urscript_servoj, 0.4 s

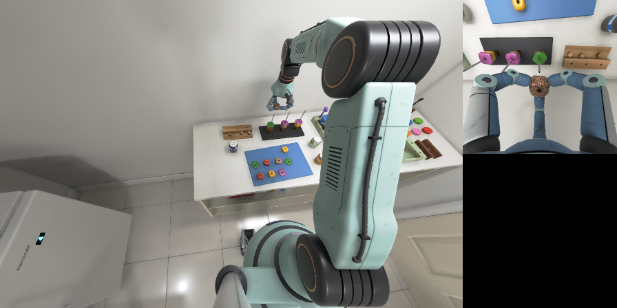R joints 0 39 78 0 59 -68, 591 2 197, 0 0 -100, 38 93 0, 30, tips 0 -23 132, 20 11 132, -20 11 132. Torso joints 317. Base. Camera 35 211 731, 49 0 -87, 1 -100 0
servoj([-0.0031, 0.6722, 1.3567, -0.0015, 1.0321, -1.1807])
rq_move(201)
set_thumb([0.000, -0.023, 0.132])
set_index([0.020, 0.011, 0.132])
set_middle([-0.020, 0.011, 0.132])
set_torso([0.317])
set_base([0.000, 0.000, 0.0000])

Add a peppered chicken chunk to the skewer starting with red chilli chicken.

servoj([-0.0031, 0.6821, 1.3759, -0.0019, 1.0028, -1.1805])
rq_move(228)
set_thumb([0.000, -0.022, 0.131])
set_index([0.017, 0.007, 0.130])
set_middle([-0.017, 0.008, 0.131])
